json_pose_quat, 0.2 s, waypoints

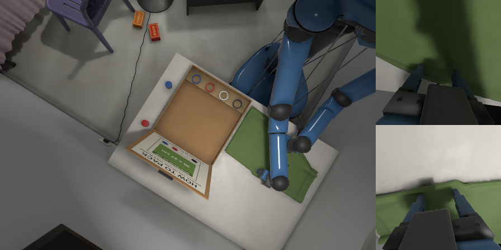R 643 -53 29, -1 0 -100, -28 -96 0, 71. L 456 2 29, 0 0 -100, -28 -96 0, 71. Base. Camera 566 -492 1445, -5 -1 -100, -27 96 0
{"right": {"position": [0.643, -0.053, 0.029], "rotation": [0.000, 0.990, -0.139, -0.004], "gripper": 0.071}, "left": {"position": [0.456, 0.002, 0.029], "rotation": [0.002, -0.990, 0.143, 0.002], "gripper": 0.071}, "base": [0.000, 0.000, 0.000]}

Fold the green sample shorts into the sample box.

{"right": {"position": [0.643, -0.053, 0.024], "rotation": [0.000, 0.990, -0.139, -0.003]}, "left": {"position": [0.458, 0.002, 0.024], "rotation": [-0.002, -0.990, 0.139, 0.000]}}
